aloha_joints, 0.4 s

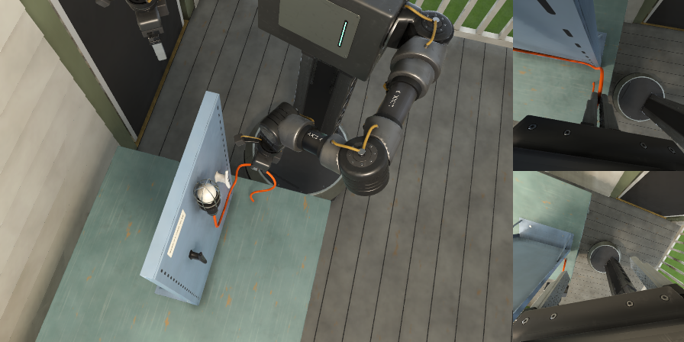R joints 157 35 -131 119 -73 49 -157, 400 -299 1355, -5 -2 -100, -67 -74 5, 110. L joints 93 8 -111 114 -61 -18 117, 443 14 1013, 17 -21 -96, -96 -26 -11, 6. Torso joints 875. Camera 861 269 2233, -31 -19 -93, -53 85 0
[1.629, 0.141, -1.933, 1.992, -1.057, -0.307, 2.040, 0.06, 2.732, 0.615, -2.280, 2.073, -1.269, 0.856, -2.740, 1.00, 0.875]

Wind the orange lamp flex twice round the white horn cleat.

[1.844, 0.018, -1.774, 2.062, -1.197, -0.137, 2.297, 0.00, 2.732, 0.616, -2.280, 2.074, -1.269, 0.855, -2.740, 1.00, 0.876]
